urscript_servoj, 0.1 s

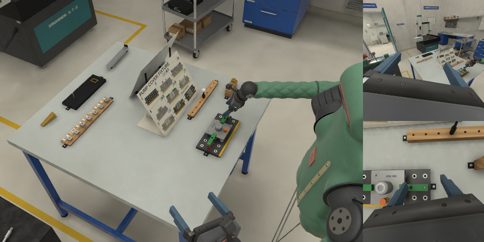R joints -42 48 30 126 -139 64 20, 467 -633 98, 50 -13 -86, -16 -99 6, 83. L joints 30 45 22 142 -89 71 -9, 527 306 693, 65 -76 -7, -74 -61 -30, 110. Torso joints 886. Base. Camera 468 743 1491, 12 -66 -74, -99 -15 -3
servoj([-0.7339, 0.8376, 0.5276, 2.1950, -2.4232, 1.1198, 0.3559]) # right
rq_move(63) # right
servoj([0.5226, 0.7797, 0.3798, 2.4699, -1.5602, 1.2434, -0.1513]) # left
rq_move(0) # left
set_torso([0.886])
set_base([0.000, 0.000, 0.0000])

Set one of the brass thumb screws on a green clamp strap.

servoj([-0.8009, 0.9278, 0.5835, 2.1312, -2.2622, 1.0897, 0.1755]) # right
rq_move(68) # right
servoj([0.5207, 0.7790, 0.3811, 2.4708, -1.5602, 1.2437, -0.1521]) # left
set_base([0.000, 0.000, 0.0001])
